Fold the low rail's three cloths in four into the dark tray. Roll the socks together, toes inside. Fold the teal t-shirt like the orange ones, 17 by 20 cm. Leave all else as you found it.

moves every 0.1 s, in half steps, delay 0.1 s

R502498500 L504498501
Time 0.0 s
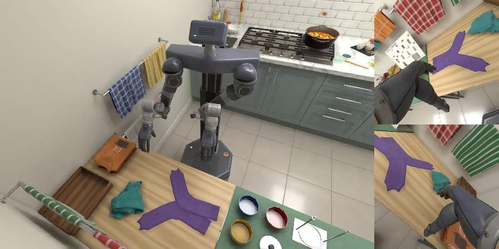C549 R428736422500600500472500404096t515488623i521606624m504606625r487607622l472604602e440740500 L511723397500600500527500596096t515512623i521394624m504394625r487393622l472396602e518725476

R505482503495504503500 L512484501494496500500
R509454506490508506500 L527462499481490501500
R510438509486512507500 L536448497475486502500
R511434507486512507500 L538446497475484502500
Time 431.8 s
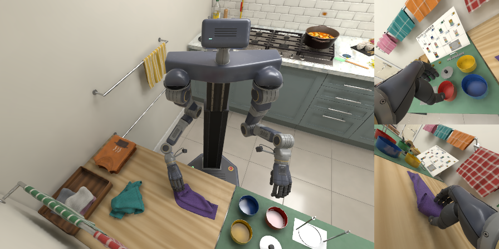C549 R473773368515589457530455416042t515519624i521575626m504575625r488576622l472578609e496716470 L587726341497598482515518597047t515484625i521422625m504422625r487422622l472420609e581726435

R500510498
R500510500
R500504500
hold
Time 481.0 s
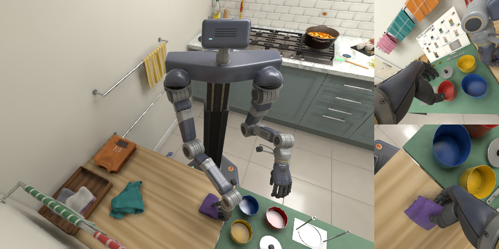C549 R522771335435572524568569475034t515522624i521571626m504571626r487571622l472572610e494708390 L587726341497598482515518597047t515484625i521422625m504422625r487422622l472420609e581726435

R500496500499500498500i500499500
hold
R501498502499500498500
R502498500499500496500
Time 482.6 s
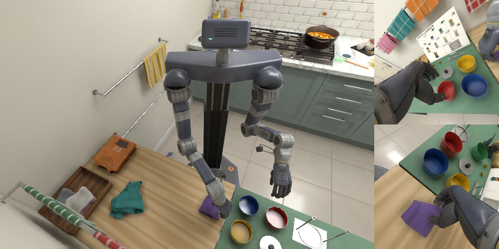C549 R524763334465593514586537464034t515522624i521571625m504571626r488571622l472573610e485717402 L587726341497598482515518597047t515484625i521422625m504422625r487422622l472420609e581726435

R488478507492506482500
R486478507492506482500
R488480507494504482500
R488482507494504484500
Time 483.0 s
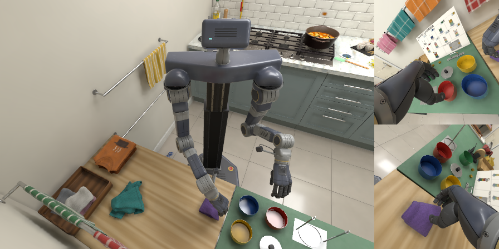C549 R521758335480598509588522459034t515522624i521571625m504571626r488571622l472573610e482721408 L587726341497598482515518597047t515484625i521422625m504422625r487422622l472420609e581726435

R492488506496504491500
R497494503499502498500
hold
hold
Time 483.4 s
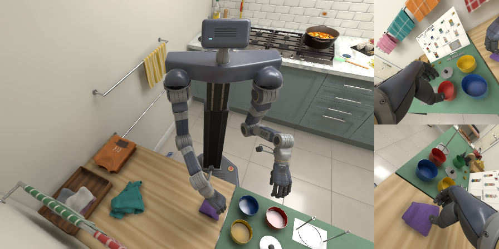C549 R520756336488599506589514456034t515522624i521571625m504571626r488571622l472573610e480722412 L587726341497598482515518597047t515484625i521422625m504422625r487422622l472420609e581726435

hold
hold
R481480510497510495500 L490498506500504500500
R463462517496520493500 L483498508500510500500
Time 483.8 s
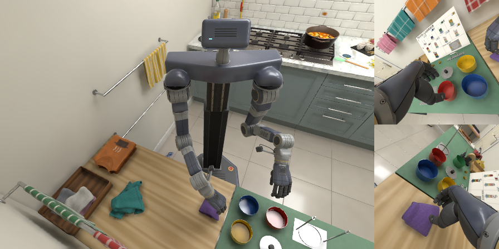C549 R520755336488599506588514455034t515522624i521571625m504571626r488571622l472573610e480722412 L587726341496598482515518597047t515484625i521422625m504422625r487422622l472420609e581726435

R455454522496522493500 L481498510500512500500
R455454522496522493500 L481498510500512498500
R458456520496522493500 L479500509500512498500
R458456520495522495500 L480500507500512500500
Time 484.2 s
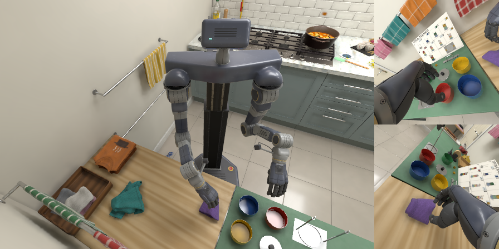C549 R510745340495600504580506440034t515522624i521571625m504571626r488571622l472573610e479724419 L583726343496598483524518595047t515484625i521422625m504422625r487422622l472420609e581726436

R458456520495522495500 L482498508500512500500
R458458520496522493500 L483498508500512500500
R459470523495524495500 L481498510500512500500
R459482523495526497500 L481500510500512500500
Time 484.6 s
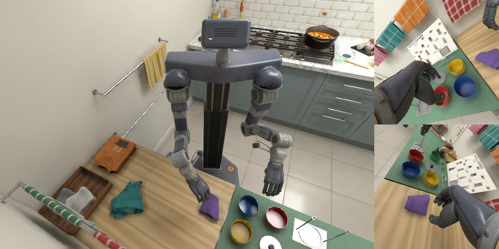C549 R501736344500600500568500427034t515522624i521571625m504571626r488571622l472573610e478725425 L578726344494598484533517593047t515484625i521422625m504422625r487422622l472420609e581726436

R459486523494528499500 L481500510500512500500
R459486523496528499500 L483500510500512500500
R457486522496528499500 L483498510500512500500
R460488521496526499500 L481498510500514500500
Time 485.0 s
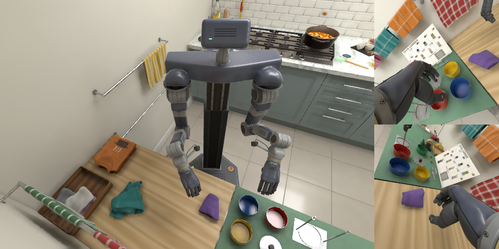C549 R492733349502600496551496414034t515522624i521571625m504571626r488571622l472573610e478726434 L574726346493598484542517589047t515484625i521422625m504422625r487422622l472420609e581726436

R460488521496526499500 L481498510500514500500
R459486523494528499500 L482500508500512500500
R459486523494528499500 L483500508500512500500
R459488523496526499500 L483498510500512500500
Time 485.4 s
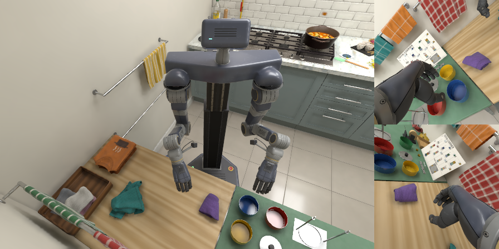C549 R483730353502600492532491406034t515522624i521571625m504571626r488571622l472573610e479726442 L570726347491599485550517585047t515484625i521422625m504422625r487422622l472420609e581726436

R459488523496526499500 L481498510500514500500
R461486523494528499500 L481500510500514502500
R461486523495528497500 L483500510500512502500
R462488521497526497500 L483500510500510500500
